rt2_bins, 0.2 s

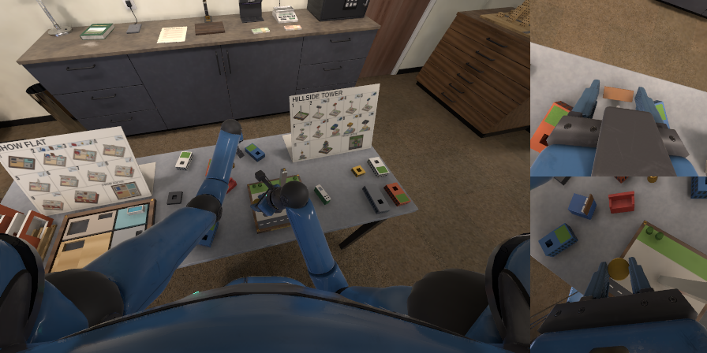R 411 24 110, 31 45 -84, 82 -57 0, 36. L 760 164 64, 53 18 -83, 32 -95 0, 66. Base. Head 0 56. Camera 101 0 740, 56 0 -83, 0 -100 0

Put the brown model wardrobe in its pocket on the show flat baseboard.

0 128 128 128 128 128 128 183 128 128 128 128 128 128 185 128 128 128 128 128
